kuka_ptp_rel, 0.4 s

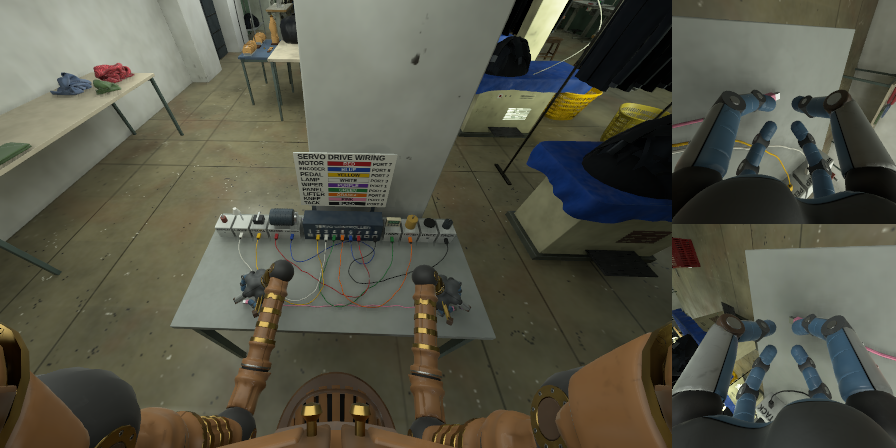R joints 26 -10 -15 108 -41 -89 -59, 463 -475 63, 0 -64 -77, 71 55 -45, 39, tips 0 -29 179, 29 0 179, 0 30 179, -29 0 179. L joints -5 -6 -3 104 -41 -99 -46, 493 364 61, 3 64 -77, -68 58 45, 39, tips 0 29 179, 29 0 178, 0 -30 179, -29 0 179. Torso joints 533. Base. Head 0 50. Camera 111 0 973, 64 0 -77, 0 -100 0

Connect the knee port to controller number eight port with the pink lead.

R: PTP_REL {A1 0.01, A2 -1.06, A3 0.79, A4 -2.52, A5 0.19, A6 3.37, A7 1.29}
R: GRIP(39.3)
L: PTP_REL {A1 0.11, A2 -0.97, A3 0.16, A4 -2.76, A5 0.29, A6 2.97, A7 2.22}
L: GRIP(39.4)
